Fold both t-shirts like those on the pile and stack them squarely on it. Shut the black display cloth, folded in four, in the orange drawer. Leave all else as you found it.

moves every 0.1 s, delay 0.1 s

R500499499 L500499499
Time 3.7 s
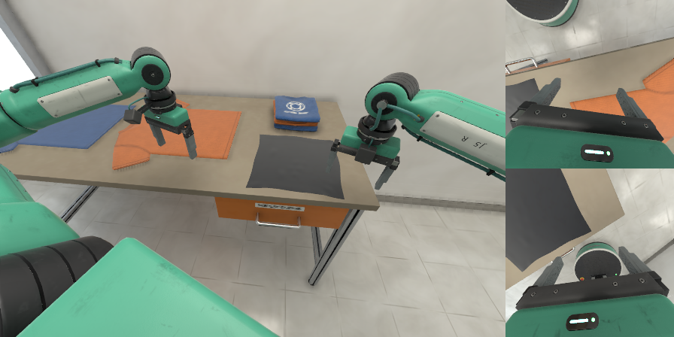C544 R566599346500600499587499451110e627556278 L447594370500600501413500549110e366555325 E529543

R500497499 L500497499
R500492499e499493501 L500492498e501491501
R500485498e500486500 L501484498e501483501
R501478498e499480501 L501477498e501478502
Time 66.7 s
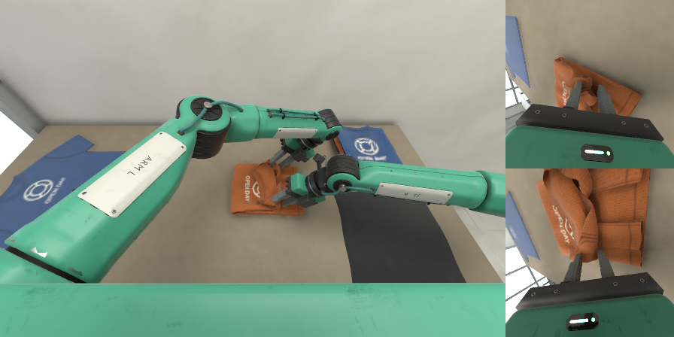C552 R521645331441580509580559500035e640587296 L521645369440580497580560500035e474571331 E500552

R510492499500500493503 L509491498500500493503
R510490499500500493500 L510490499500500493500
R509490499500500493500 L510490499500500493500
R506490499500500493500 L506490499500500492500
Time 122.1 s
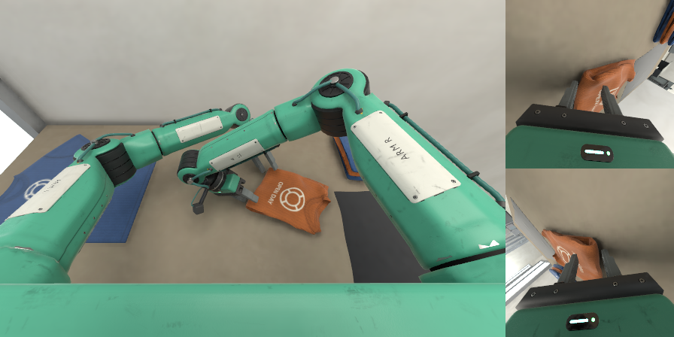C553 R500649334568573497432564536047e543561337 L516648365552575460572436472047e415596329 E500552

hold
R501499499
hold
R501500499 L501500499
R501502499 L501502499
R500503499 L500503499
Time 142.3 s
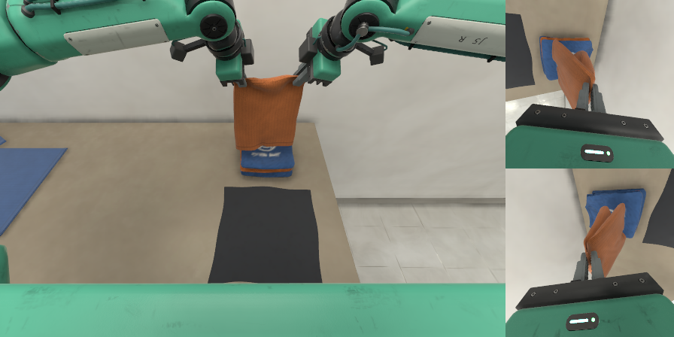C553 R529572378470581550499553415007e628529309 L495572378519584551500448585006e395535326 E500552

R501500526e489501510 L502499526e511502505
R501501527 L502500527
R501500527500500499500 L500500527500500500500
R501501527 L500500527
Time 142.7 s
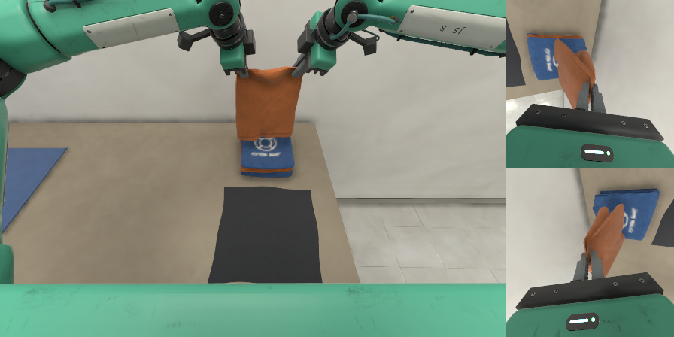C553 R530572389470582549499552414007e624530312 L496572389519584550500449586006e399536328 E500552

R501501528500500500500 L501500527
R501502527 L501501527
R500502526500500500500 L501501526
R500502527 L500501527500500499500e515502506
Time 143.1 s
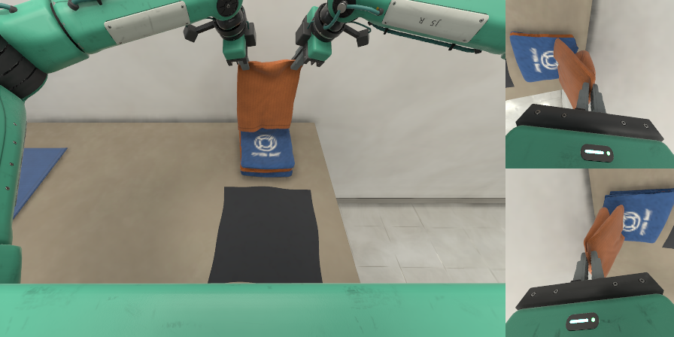C553 R530574401471582549499551414007e619532316 L496573401519585550501449586006e404538331 E500552

R499503529499500500500 L499501528499500499500e518503507
R499504530499500500500 L499502530
R499507530499500500500 L500506530499499500500
R500508530499500500500 L499507530499499500500
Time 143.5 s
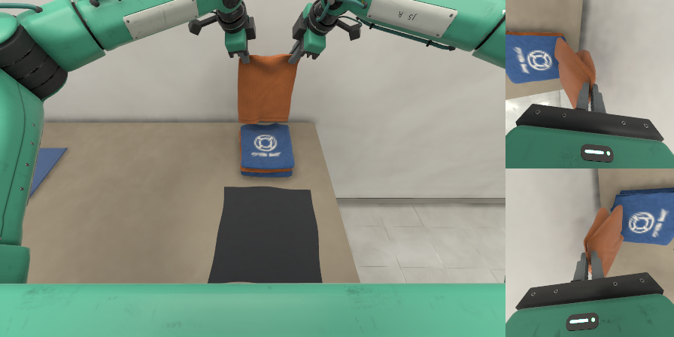C553 R530576414471583547500549413007e612534322 L496574414520585548500451587006e410540333 E500552

R500510525e478507514 L500508525499500500500
R500511519499500499500e481507511 L499510519499500500500
R499511511 L499511511
R499513505 L500512505
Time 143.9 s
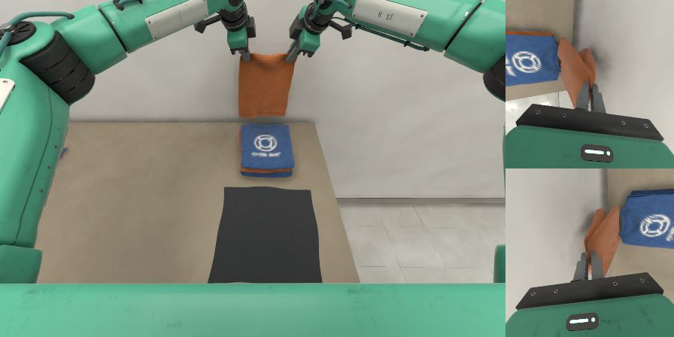C553 R530580425471584545500547412007e604537326 L496578425519587546500453588006e418543335 E500552

R499514501 L499514501
R500514500 L499514500
R500513500 L499512500
R500511500 L500511500
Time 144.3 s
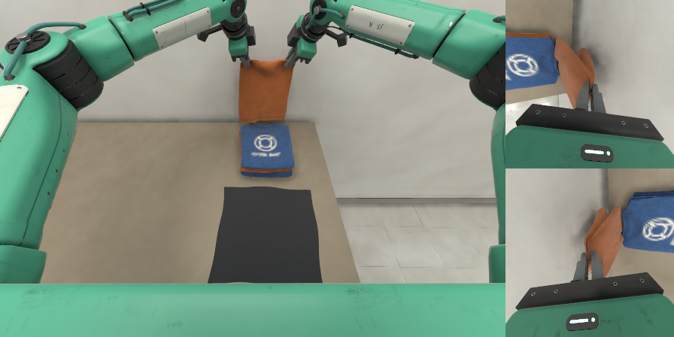C553 R530586427471584545500547412007e603541328 L496584427519587546500453588006e419546336 E500552

R500508499 L500509499
R500507498 L499507498
R499504498 L499503498
hold
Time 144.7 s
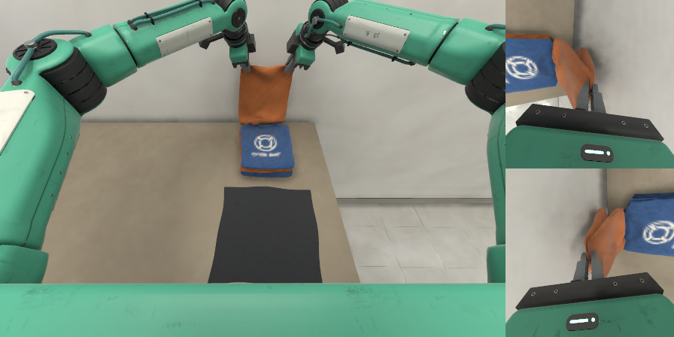C553 R531590427471584545500547412007e604543328 L497588427519587546500453588006e419549336 E500552

hold
hold
hold
hold
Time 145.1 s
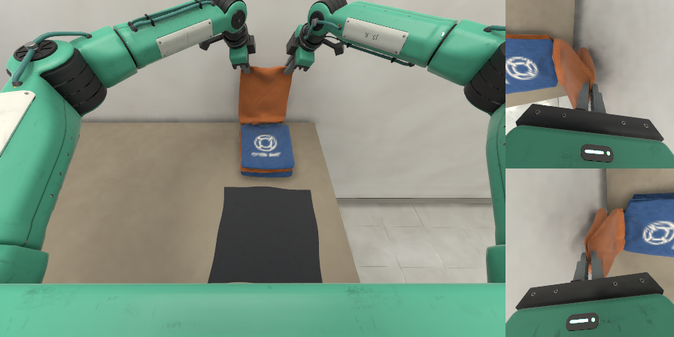C553 R530591427471584545500547412007e604543328 L496589427519587546500453588006e419549336 E500552

R500499499 L500499499
R501499499
hold
hold
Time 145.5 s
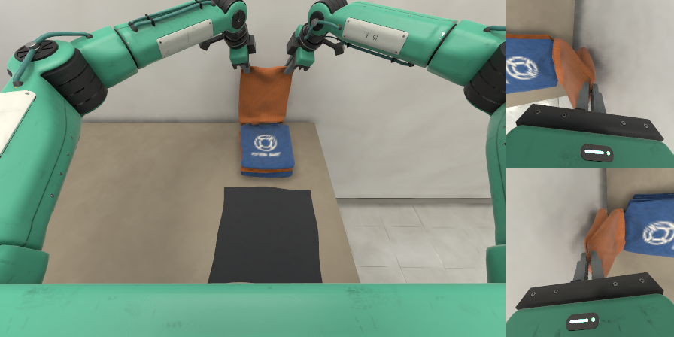C553 R531591427471584545500547412007e604543328 L497589427519587546500453588006e419549337 E500552

hold
hold
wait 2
R500498498 L500499498e504498501
R500498496 L500499496
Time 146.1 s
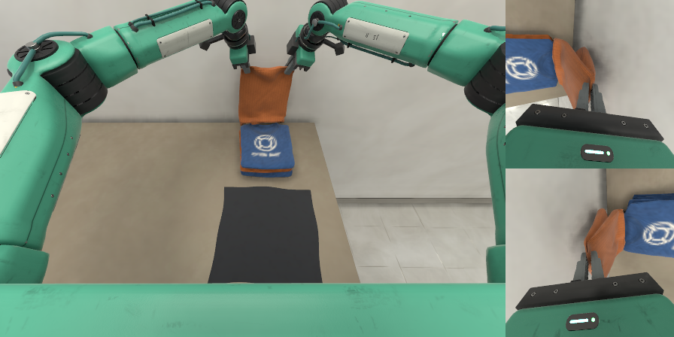C553 R531591427471584545500547412007e604543328 L497589427519587546500453588006e419549336 E500552

R499498492 L500498492
R499498487 L499498487
R499497483501499500500 L499498483501500500500
R500497477501499501500 L499498477
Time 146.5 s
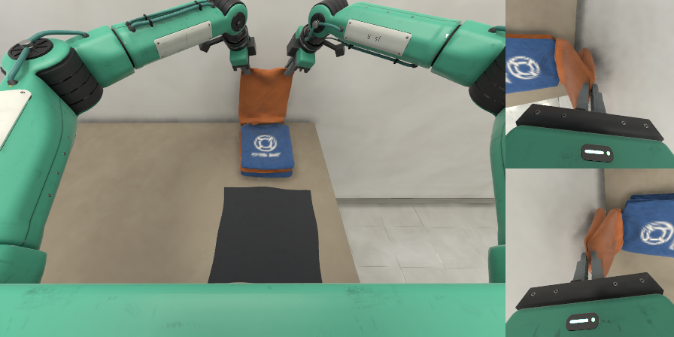C553 R531592425471584545500547412007e606543327 L497590425519586546500453588006e417548336 E500552

R499497473 L500498473501500500500
R500497472501500500500 L500498472501500500500
R499498472502500500500 L500500472501500499500e485498495
R499500472502499500500 L499501473502500499500
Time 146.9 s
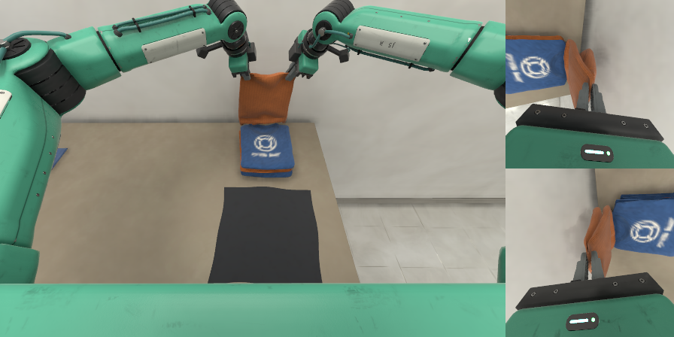C553 R531591416470583546500549413007e613541323 L497589416519586548500451587006e410547334 E500552

R500502473502499500500e512495491 L499502473502500500500
R500505473502500500500e512496491 L499505473502500500500
R499507473503500500500 L500508473503500500500
R500509474503500500500 L499510474503500500500
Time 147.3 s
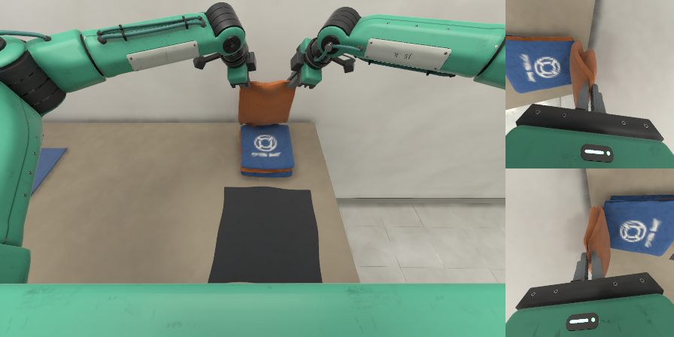C553 R531592404470582550500552415007e619539318 L497590404520584551500448585006e403546332 E500552

R499510475503500500500 L500511475503500500500
R500511476503500500500 L500512477503500500500
R500511477503499499500 L500512477503500500500
R500513478503499499500 L499513477503500500500
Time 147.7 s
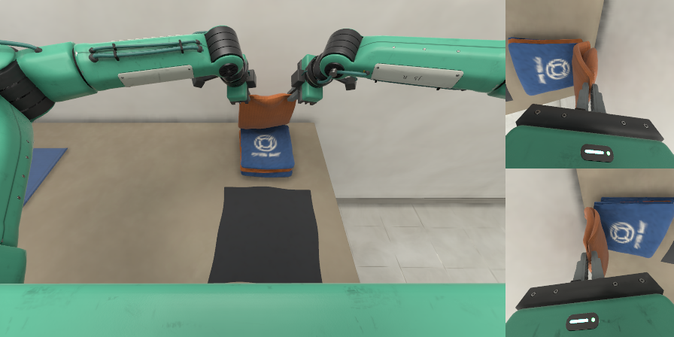C553 R530596394470579554499556417007e625540315 L497595394520581555500444583006e399548331 E500552

R499514478504500500500 L499515478504500500500e494505498
R499516479504500500500 L499516479504500500500
R500516480504500500500 L500516480504500500500
R500515483503500500500 L500515483503500500500
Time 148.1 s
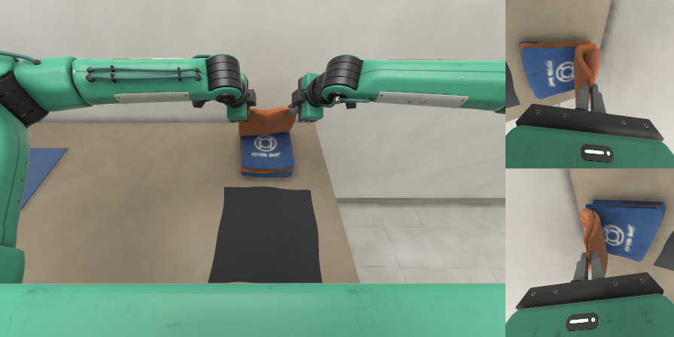C553 R530602385470576558500560420007e629544313 L497602385520578559500440580006e396551330 E500552

R500513486503500500500 L500514487503500500500
R499509491 L499510491
R499506493e501502500 L499506493
R500502496501500500500e500499500 L499502496501500500500
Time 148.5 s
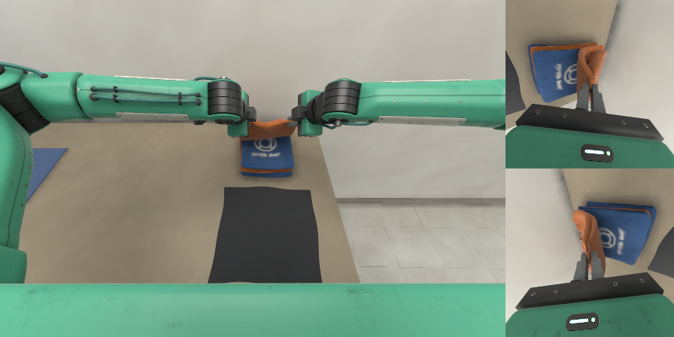C553 R530608380470574561500564423007e631548311 L497608380520576562500436577006e395554330 E500552

hold
hold
hold
hold
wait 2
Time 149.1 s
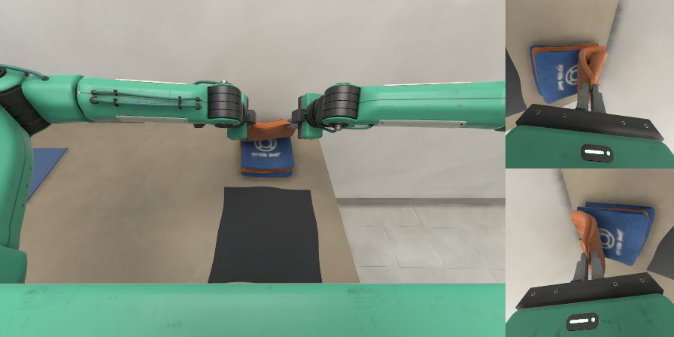C553 R531609379470573561500564423007e631548311 L497609379520575563500436577006e395555329 E500552

R499501498 L500501497
R499503496502500500500 L500503495501500500500
R499507493503500500500 L499507493503500500500
R500511490504500499500 L499511491504499500500
R500516489505500499500 L500515488505499500500
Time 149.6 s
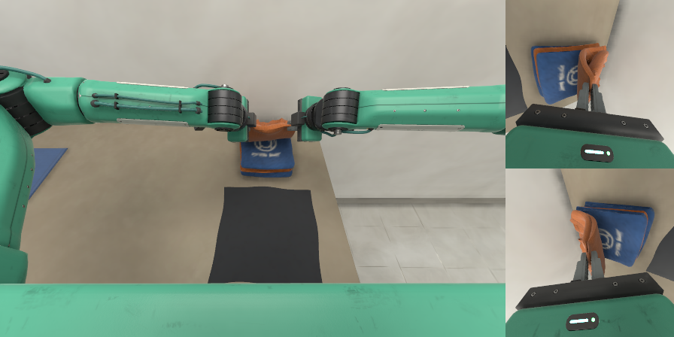C553 R530611378470572563500566425007e631550311 L497610378519574564500435576006e395556329 E500552

R499518487505500500500 L500518487506500500500
R499519487506500500500 L500519487506500500500
R499519488506500500500 L499520488506500500500
R499521490506500500500e500518501 L499521490506500500500e501517500
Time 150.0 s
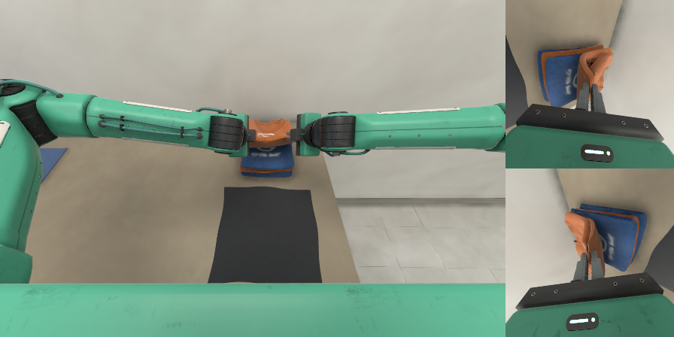C553 R530617374471568567500570429007e632557311 L497617374519570569500430571006e395562330 E500552

R499521491506500500500e498518500 L499521491506500500500e503515501
R500518492505500500500e498518500 L500518492505500500500
R498515493504500500500e502532495 L500515493504500500500
R498513495504500500500e505554486 L500514494504500500500
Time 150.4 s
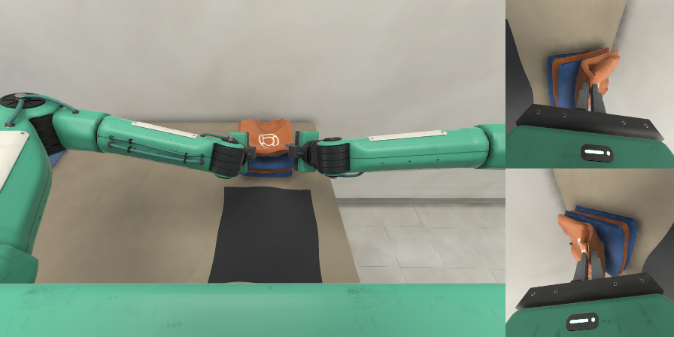C553 R530626369471562573500576435007e633564310 L497626369519563575500424565006e396568330 E500552

R500510496e506569476 L500516495504500500500
R503505498e504553478 L500516495504500500500
Re501524489 L499513496504500500500
L499507497
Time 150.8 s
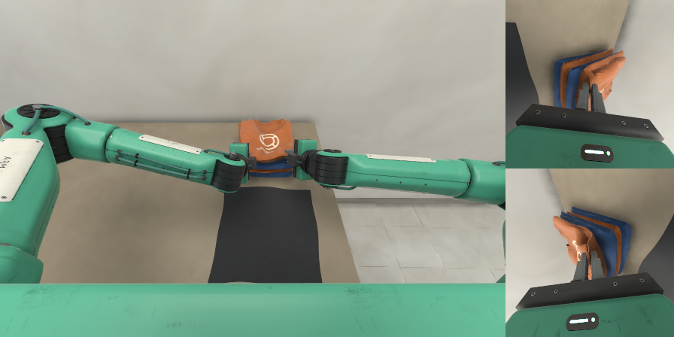C552 R530631368471560575500578437007e635587303 L497633368519559578500420560006e397574330 E500552

R499498500501500500500
hold
hold
hold
R499499499
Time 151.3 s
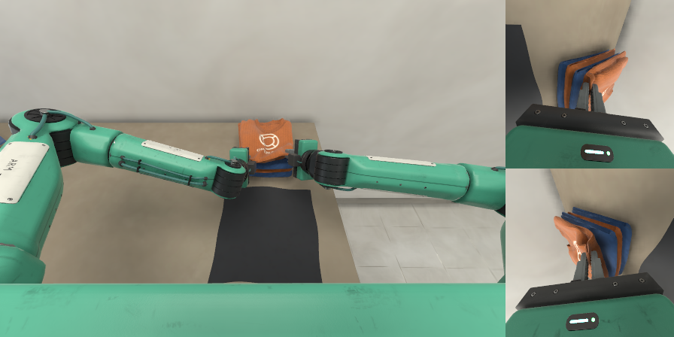C552 R531631368471559575500579438007e635588302 L497635367519558579500419559006e398576330 E500552

L498500500
hold
L499500500
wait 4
R500501498499500500500 L499500499498500500500
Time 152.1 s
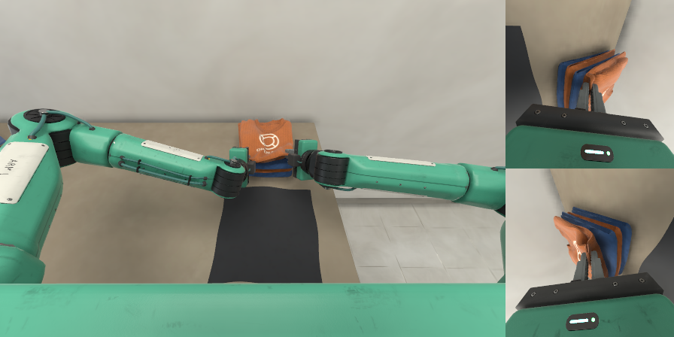C552 R530631368471559575500579438007e635588302 L496635367519558579500419559006e397576329 E500552

R500503497497500500500 L499501498496500499500
R500506496495500500500 L499502497494500499500
R500508496493500500500 L499504496492500500500
R500510495492500500500 L499505496490500500500
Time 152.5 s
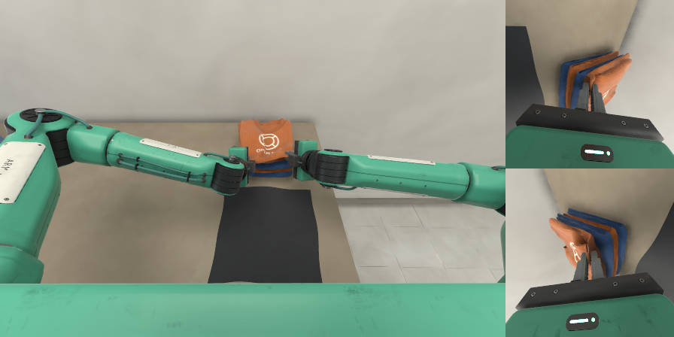C552 R531632368471562573500576435007e635588302 L496636367520562576500422563006e396576329 E500552

R501511495491500500500 L499506496489500500500
R501511495491500499500 L499506495489500500500
R501510495491500499500 L499506495489500500500
R500508496493500500500 L499507495491500500500
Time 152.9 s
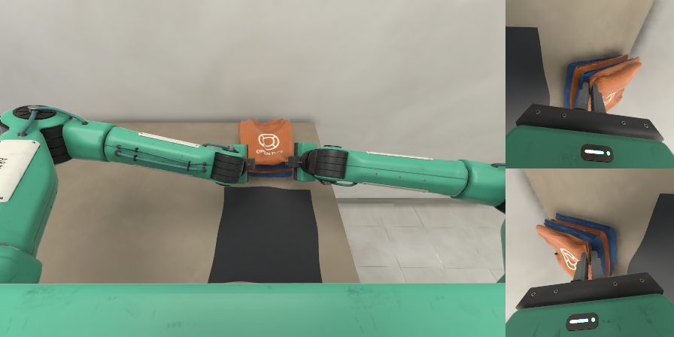C552 R531638366471572563500566425008e635587303 L496638366520572566499433574007e396574329 E500552

R500506497495500500500 L498507495493500501500
R500505497
hold
hold
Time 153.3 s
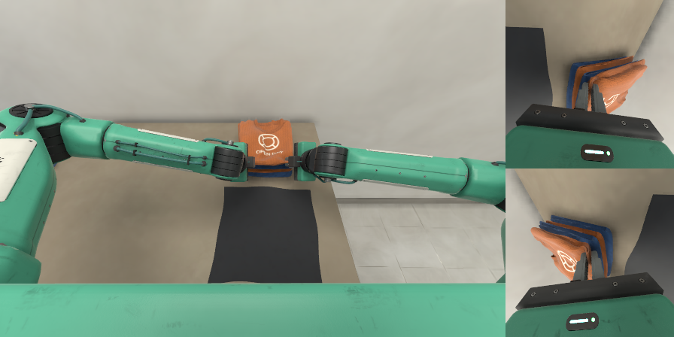C552 R531638365471574561500563423008e634586304 L496638366519576562499437577008e395573329 E500552

R500502499498500500510 L499503498497500500510
R500500501498500500513 L499500499497500500513
R499496503 L499495503
R499492502499500500506 L499493503500500501507
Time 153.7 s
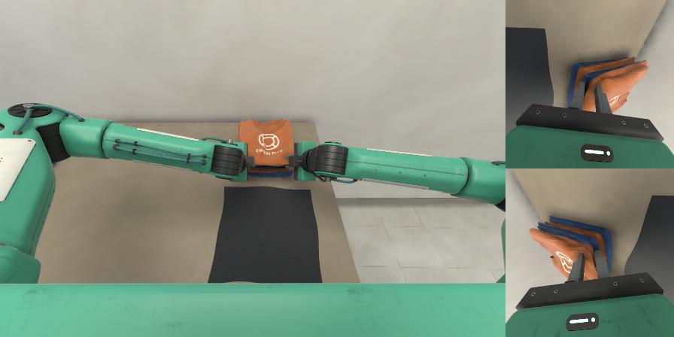C552 R531639365471575560500562422021e635586304 L496638365520577561499438579021e395573329 E500552

R499493501 L499494502
R500496502500500500507 L500495502500500500507
R500497502 L500496502
R499497501 L500497502
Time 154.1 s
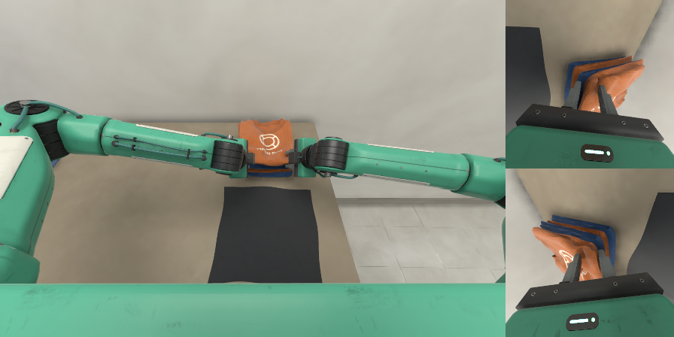C552 R531637367471575559500562421034e634585304 L496636367519577561500438579035e395571329 E500552

R499498498 L499498498
R499499494 L499499494
R500498488 L499498488e500499500
R500498484 L500498484e499499500
